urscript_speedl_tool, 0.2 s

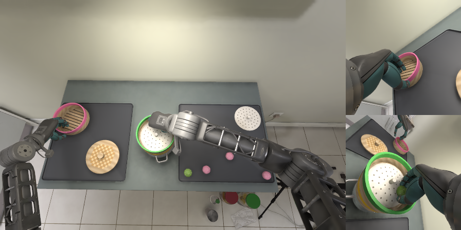R -49 665 207, 7 98 19, -93 -1 36, 32, tips 15 22 124, 24 68 126, 7 69 125, -10 44 55. L -499 731 207, 0 99 15, -1 15 -99, 34, tips 15 -22 124, 21 -71 125, 4 -72 125, -13 -72 122. Base. Head 0 69. Camera 817, 0 93 36, 100 0 0

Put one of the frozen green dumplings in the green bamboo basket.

speedl(in_tool([-0.014, 0.000, -0.070, 0.00, 0.00, 0.00]), a=5) # right
rq_move(121) # right
set_thumb([-0.001, -0.058, 0.001]) # right
set_index([0.001, 0.066, 0.000]) # right
set_middle([0.000, 0.057, 0.001]) # right
set_ring([0.000, -0.010, 0.020]) # right
speedl(in_tool([0.000, 0.000, 0.000, 0.00, 0.00, 0.00]), a=5) # left
rq_move(164) # left
set_thumb([0.000, 0.000, 0.000]) # left
set_index([0.000, 0.000, 0.000]) # left
set_middle([0.000, 0.000, 0.000]) # left
set_ring([0.000, 0.000, 0.000]) # left
set_base([0.000, 0.000, 0.00])
set_head([0.00, 0.00])
